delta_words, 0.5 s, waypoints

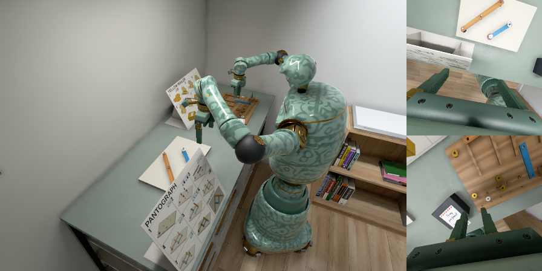R 231 734 1342, 0 100 0, 64 0 77, 31. L 14 592 754, 0 100 0, 42 0 91, 110. Base. Camera 937, 0 63 78, 100 -1 0

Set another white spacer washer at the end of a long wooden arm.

R right 65 down 161 away 25 ccw 29 B500500500
